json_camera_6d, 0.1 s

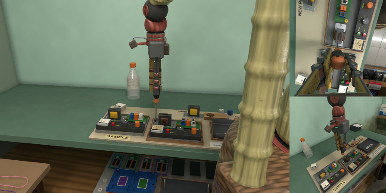R 41 -31 943, 2 93 37, 3 37 -93, 25. Base. Camera 1375, -1 -93 -37
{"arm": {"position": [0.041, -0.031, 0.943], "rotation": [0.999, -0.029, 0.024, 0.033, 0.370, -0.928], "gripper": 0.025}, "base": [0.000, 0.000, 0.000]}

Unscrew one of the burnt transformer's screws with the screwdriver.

{"arm": {"position": [0.042, -0.028, 0.943], "rotation": [0.858, -0.204, 0.471, 0.513, 0.314, -0.799], "gripper": 0.016}, "base": [0.000, 0.000, 0.000]}
